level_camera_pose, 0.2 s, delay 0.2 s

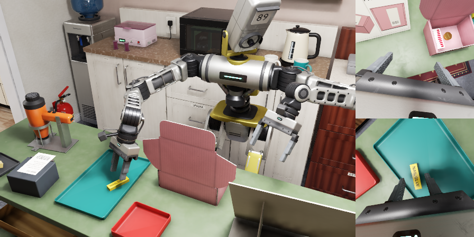R -219 711 869, -27 93 -23, -65 0 76, 51. L 285 614 856, -45 82 -35, -62 0 78, 110. Base. Camera 770, -1 50 87, 100 2 0
R445678467473593477435500576051 L571653464455582465438500578110 B500500500

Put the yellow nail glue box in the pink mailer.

R443685464473593477435500576051 L571654464
